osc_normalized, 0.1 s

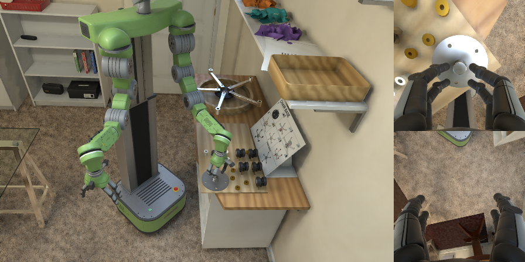R 325 -512 975, 0 0 -100, 86 52 0, 126, tips 18 -74 147, 18 74 147, -18 74 147, -18 -74 147. L 533 33 849, 0 0 -100, 1 -100 0, 35, tips 18 26 147, 18 -26 147, -18 -26 147, -18 26 147. Base. Camera 1054 -813 1978, -48 59 -65, 74 67 7

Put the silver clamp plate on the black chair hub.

[0.000, 0.000, 0.000, 0.000, 0.000, 0.000, -1.00, 0.000, 0.000, 0.000, 0.000, 0.000, 0.000, 0.000, 0.000, 0.000, 0.000, 0.000, 0.000, -0.002, 0.001, -0.061, 0.002, -0.003, -0.024, 0.45, 0.000, 0.000, 0.000, 0.000, 0.000, 0.000, 0.000, 0.000, 0.000, 0.000, 0.000, 0.000, 0.000, 0.000, 0.000]
